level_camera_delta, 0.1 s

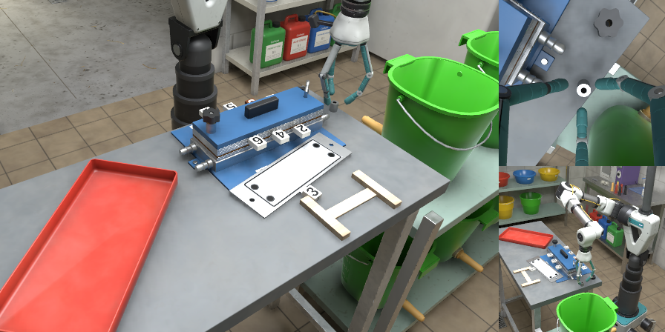R 242 547 945, 0 100 0, 75 0 66, 41, tips 0 -27 200, 24 13 200, -23 14 200. Base. Camera 587, 4 63 77, 100 -7 0

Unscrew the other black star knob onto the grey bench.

R485439489500506500502t500499500i501501500m499501500 B500500500
